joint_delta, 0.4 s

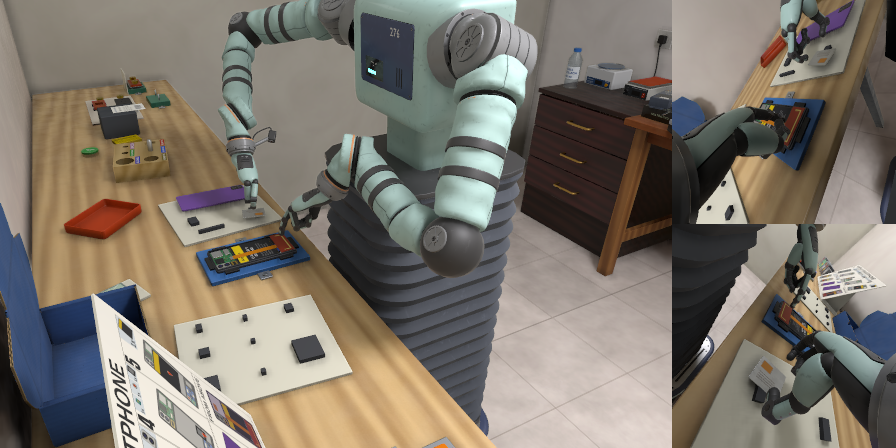R joints 50 72 -86 123 74 -29 -4, 310 -176 38, 0 0 -100, 25 97 0, 30, tips 13 10 91, 13 68 92, 6 37 62. L joints 30 32 -74 132 35 -103 94, 262 22 45, 0 0 -100, -88 48 0, 0, tips 27 -66 80, 25 -92 102, 5 -34 54. Torso joints 344. Base. Camera 625 878 585, -39 -78 -49, -89 45 -1

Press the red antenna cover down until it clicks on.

R500500500500500500500499t500500500i500500500m500500500 L495499485474469536492500t500500500i500500499m500500500 B500500500
